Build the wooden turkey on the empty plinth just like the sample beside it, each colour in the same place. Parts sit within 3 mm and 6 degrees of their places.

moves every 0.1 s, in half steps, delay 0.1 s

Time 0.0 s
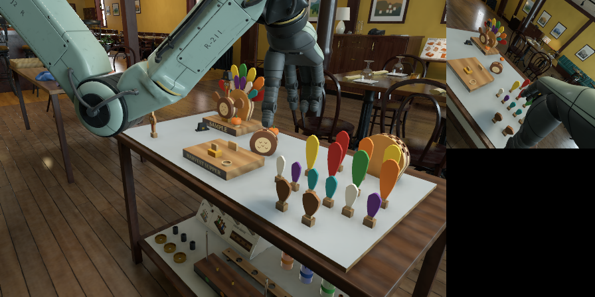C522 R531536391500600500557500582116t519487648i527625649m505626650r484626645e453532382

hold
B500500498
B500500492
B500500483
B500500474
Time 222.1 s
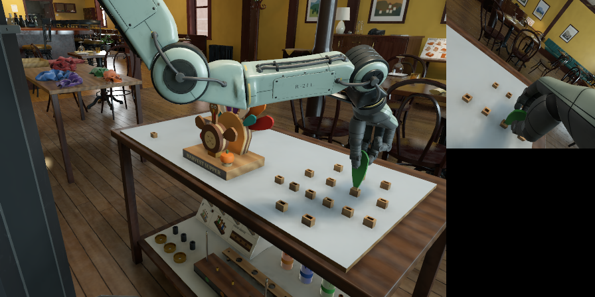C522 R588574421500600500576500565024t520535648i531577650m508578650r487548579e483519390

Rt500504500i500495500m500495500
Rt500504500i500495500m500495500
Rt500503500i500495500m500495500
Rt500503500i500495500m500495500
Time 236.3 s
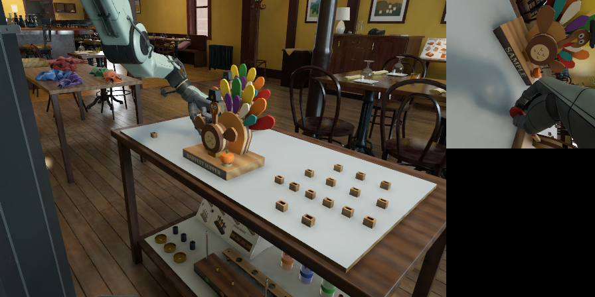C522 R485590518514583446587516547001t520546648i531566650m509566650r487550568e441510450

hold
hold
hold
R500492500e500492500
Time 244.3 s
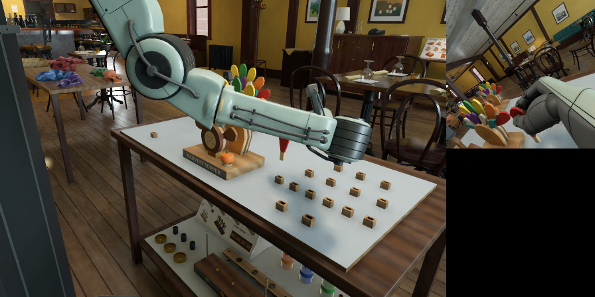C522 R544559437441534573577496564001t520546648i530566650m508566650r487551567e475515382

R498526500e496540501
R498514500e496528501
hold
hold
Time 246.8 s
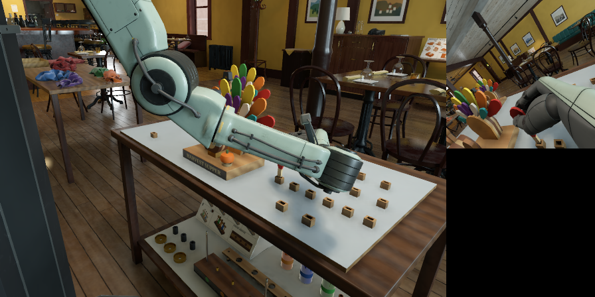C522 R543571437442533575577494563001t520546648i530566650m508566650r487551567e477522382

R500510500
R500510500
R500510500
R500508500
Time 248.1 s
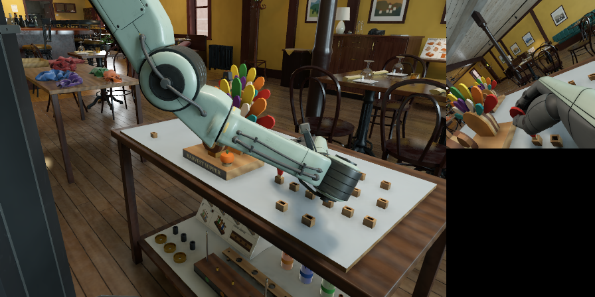C522 R543576437442533575577494563001t520546649i530566650m509565650r487551567e481520381

R498500500t499500500i500500501m499500500
Rt500499500i500501500m499501500
R500500500m500501500
Rt500500499i500501500m500501500
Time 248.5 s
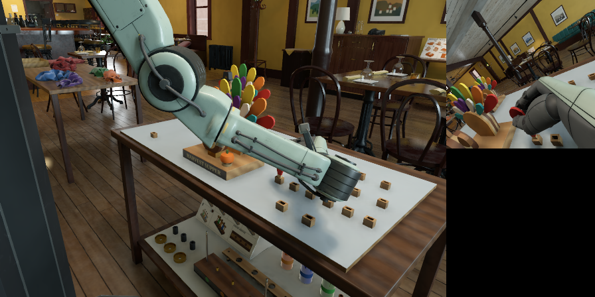C522 R543576437442533575577494563004t520544649i530567651m508566650r487551567e480520381

Rt500498500i500502500m500502500
Rt499494500i500506500m500507500r500499502
Rt499491500i500508499m500509499r500498506
R500494500t499494500i500507500r500497508
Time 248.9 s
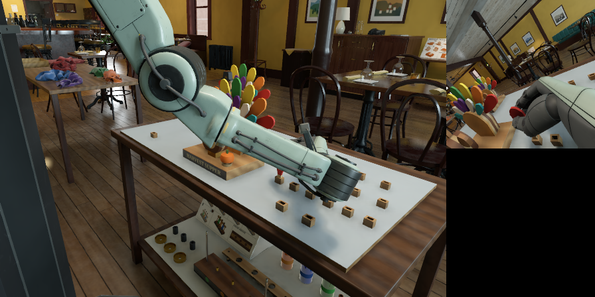C522 R543576437442533575577494563009t520542649i530570650m508570650r487551567e480520381

R500488500t500497500r500498508
R500476500i500501500r500499506
R500464500r500500504
R500456500
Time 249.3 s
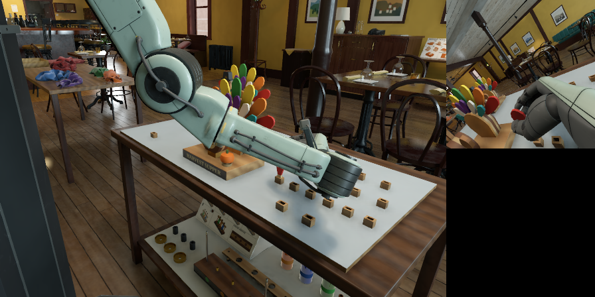C522 R543573437442533574577494563022t520536649i530577650m508577649r487548577e478521381

R498456502502500500500
R500464502
R500476500
R500486500
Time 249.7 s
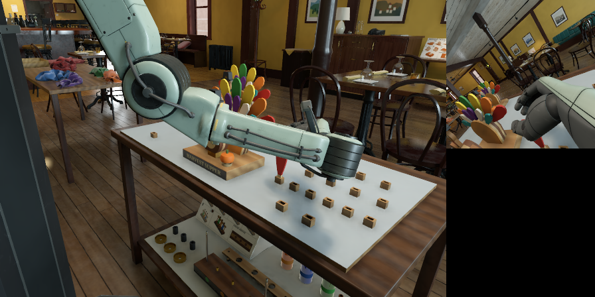C522 R543564437442533575578493563022t520536649i530577650m508577649r487548579e473524382

hold
R500500500
hold
Rt500499500i500501500m500501500
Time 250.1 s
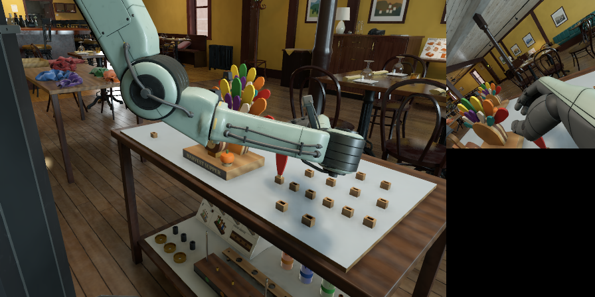C522 R543562437442533575578493563022t520536649i530577650m508577649r487548579e473524382

R500500500497500497500
R500498500493500494500
R498496502488500491500
R498494502481500485500
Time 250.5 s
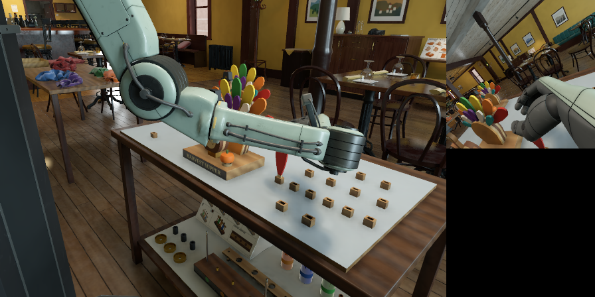C522 R543562437443536574577493563024t519535649i530577650m508578650r487548579e472524382

R497492503475500482500
R497494503474500480500
R497494503472500477500
R497494503472500479500
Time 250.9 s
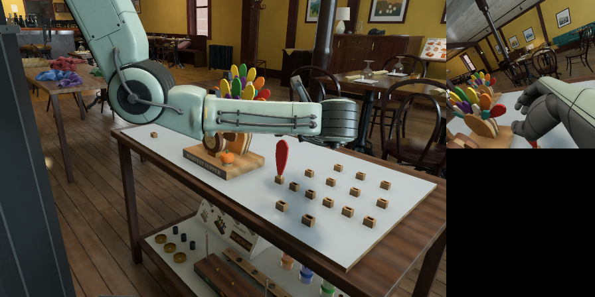C522 R543561437449556566577495564024t519535649i530577650m508578650r487548579e466527384

R497494503474500480500
R497494503474500480500
R497494505474500480500
R495494505474500480500
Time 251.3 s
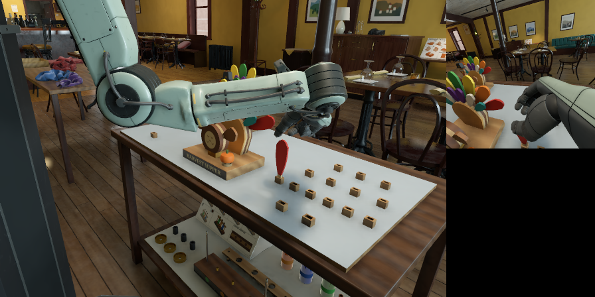C522 R543561437460576552576496565024t519535649i530577650m508578650r487548579e460529386

R495494505474500480500
R497496505472500479500
R497496505472500477500
R495496505474500478500
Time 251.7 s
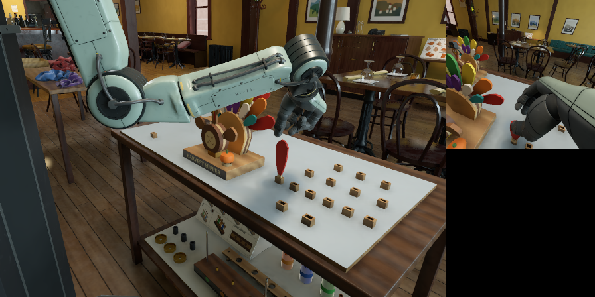C522 R543561437473590534576498565024t519535649i530578650m508578650r487548579e454530388

R495498505474500480500
R495498505474500480500
R497502505475500482500
R497506505477500483500
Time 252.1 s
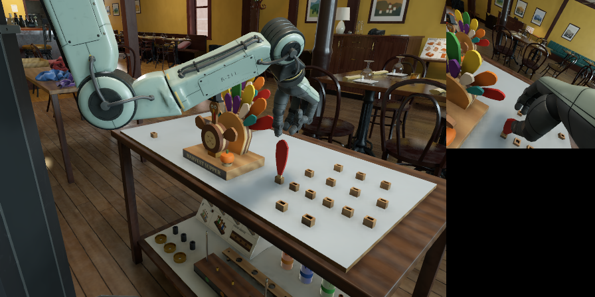C522 R542560438489598514576499565024t519535649i530578650m508578650r487548579e448531390

R497520505483500486500
R497536503490500492500
R498546500495500497500
R498550498
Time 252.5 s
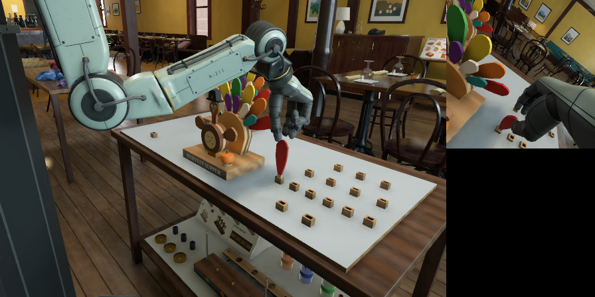C522 R542565438499600501576500565024t519535649i530578650m508578650r487548579e444532390

R500540500
R500528500
R500514500
R500504500
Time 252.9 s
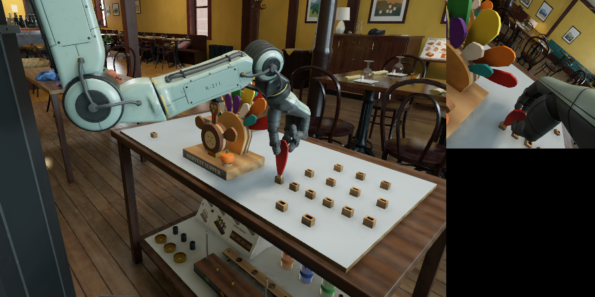C522 R542574438499600500576501565024t519535649i530578650m508578650r487548579e442532390

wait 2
Rt500503500i500498500m500498500
Rt500505500i500495500m500496500
Rt500505500m500496500
Rt500504500i500495500m500496500
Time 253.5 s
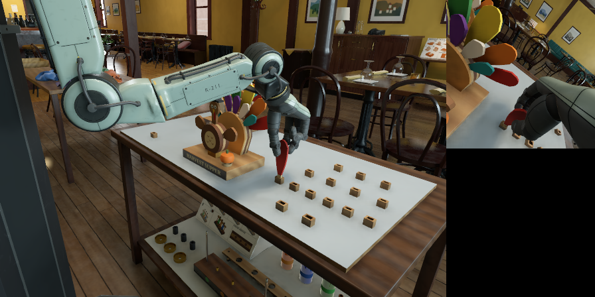C522 R542574438500600500576501565020t520537649i530575650m508576650r487548579e442532389

Rt500504500i500495500m500496500
Rt500504500i500495500m500496500
Rt500504500i500495500m500495500
Rt500504500i500495500m500495500
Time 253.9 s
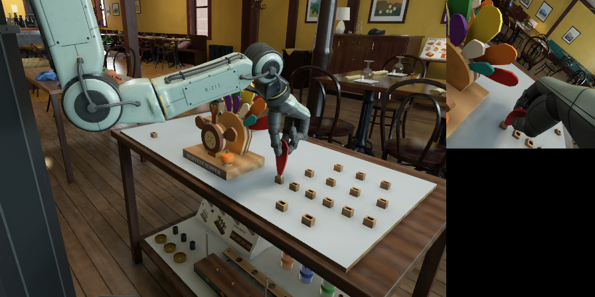C522 R542574438499600500576501565009t520542649i530569650m508571650r487548579e442532389

Rt500504500i500495500m500495500
Rt500501500i500499500m500499500
Rt501509497i499496498m500497498r500500499
Rt501516494i498493497m499494497r500500496
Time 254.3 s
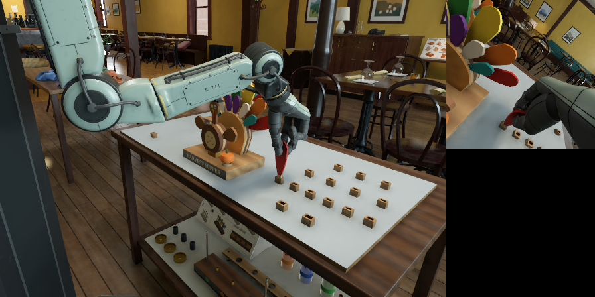C522 R542574438500600500576501565004t520543649i531565651m508567650r487548579e442532389

R500498500t502520492i498491496m499492495
R500486500t502518493m499492496r500500496
R500470500t502518493i498490496m499491496r500500497
R500446500r500500497
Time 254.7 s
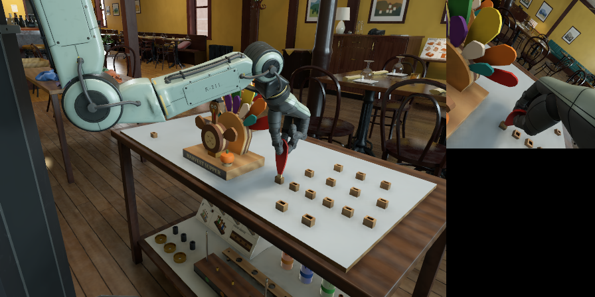C522 R542573438500600500576501565001t520546648i530565650m508566649r487548575e442532389

R497426503r500501497
R494408509498500498500
R490400518495500495500r500501497
R483398529491500494500
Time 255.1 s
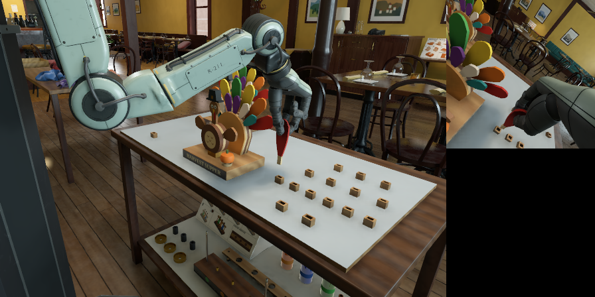C522 R541557439501600500576500565001t520546648i530565650m508566649r487549571e445531391

R478400536489500493500r500501498
R474404541488500491500
R471410549486500489500r500502499
R465418558484500488500
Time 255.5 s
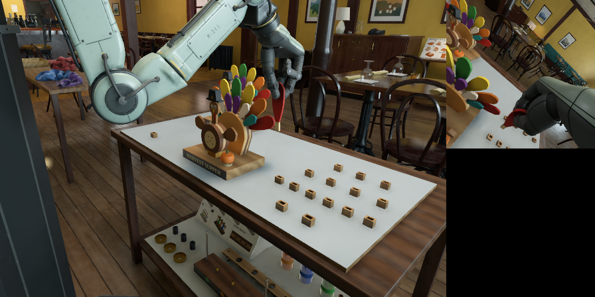C522 R537535446508599492576500565001t520546648i530565650m508566649r487550569e452530396

R459424567483500486500
R456434570481500485500
R455446572481500485500
R455460572481498484500
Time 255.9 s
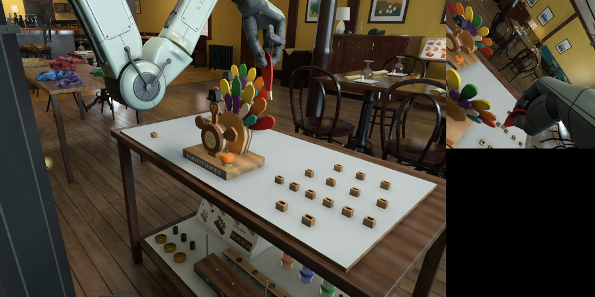C522 R529518459518596479576500565001t520546648i530565650m508566649r487552568e457527410

R455470574479498483500
R452478577477500483500
R449486583478500481500
R446494588476500478500
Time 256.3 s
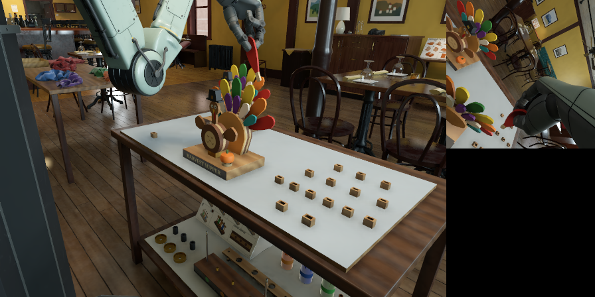C522 R519511475531588464576500565001t520546648i530565650m508566649r487552568e453523424

R443500592474500478500
R443510592476498478500
R446526588478498479500
R450544579480500481500
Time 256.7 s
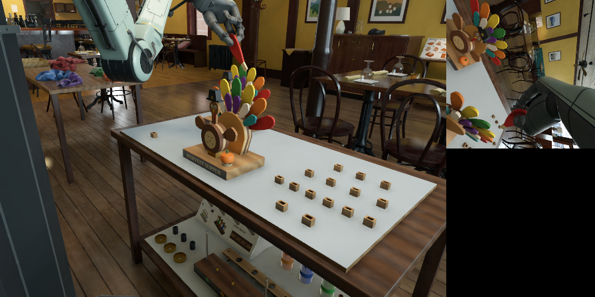C522 R507510495545573448576500565001t520546648i530565650m508566649r487552568e444518437

R459562567481498484500
R467580554485498486500
R474590543490500490500
R480596536492500492500
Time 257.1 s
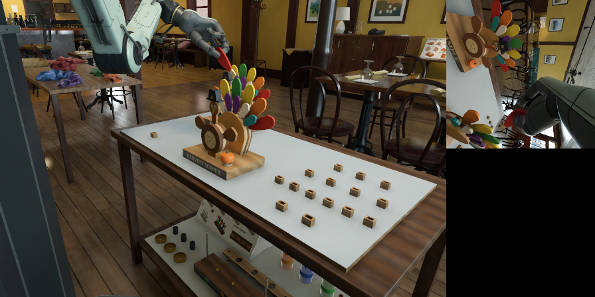C522 R498522510554557438576499565001t520546648i530565650m508566649r487552568e437515443

R483596529493498494500
R484590525495498495500
R480586518495500495500
R472580508495500497500
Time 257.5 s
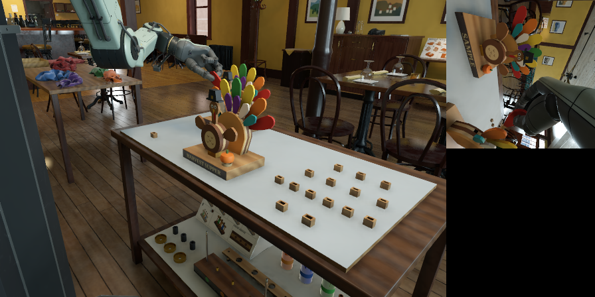C522 R493543517557549434576499565001t520546648i530565650m508566649r487552568e434512448

R469562491
R472538471500498500500
R485520468500500500500
R497510477
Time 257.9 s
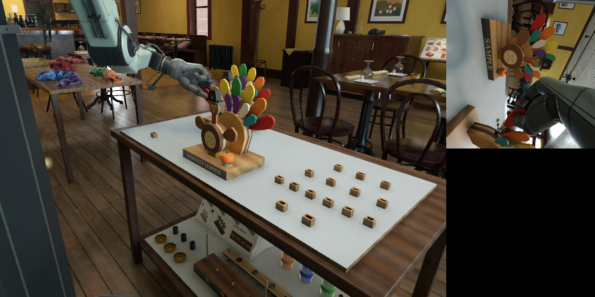C522 R487556516559545433576499565001t520546648i530565650m508566649r487552568e432512448

R504506491
R503504497
hold
hold
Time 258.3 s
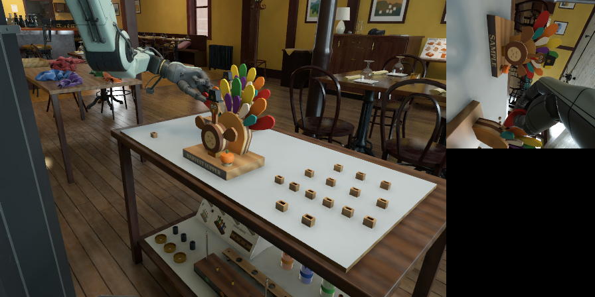C522 R487558513558545433576499565001t520546648i530565650m508566649r487552568e431514445

hold
hold
R502500498502500498500
R503502495505500497500
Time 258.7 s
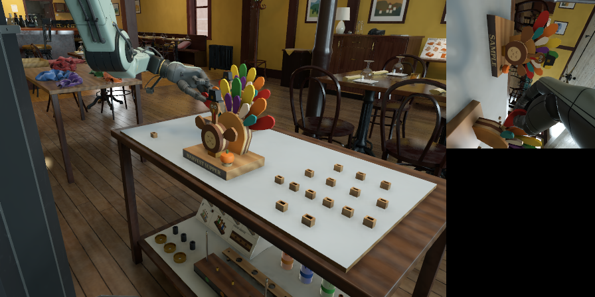C522 R487558513558545433576499565001t520546648i530565650m508566649r487552568e431514445

R504502491505500497500
R506504491
R506506491t501518494r500500499
R506504493
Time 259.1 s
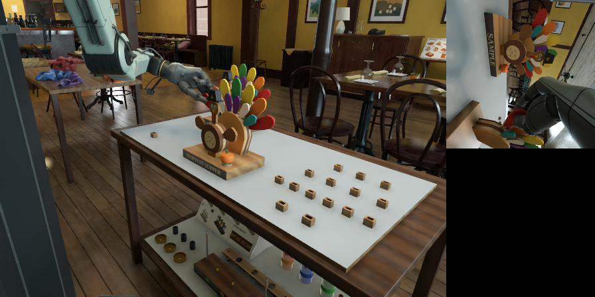C522 R488558511559546434576496565001t520546648i530565650m508566649r487552568e432515443

R506504493
R506504491
R508504492
R508506492
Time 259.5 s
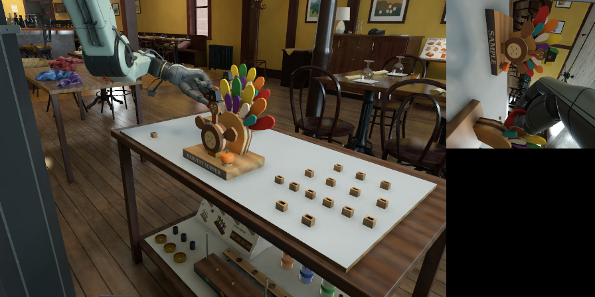C522 R489559510559546434576496565001t519546648i530565650m508566649r487552567e432517441

R506506493
R506504493
R506502493
R506504493
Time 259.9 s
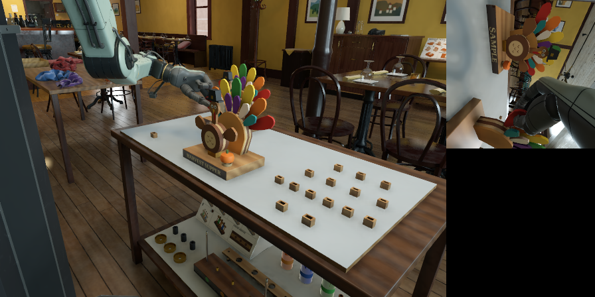C522 R490561508559546434576496565001t519546648i530565650m508566650r487552567e433518439

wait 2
Rt501516494m500492496
Rt500507498i499496499m500496499
Rt500499500i500501500m499500500
Rm499501500
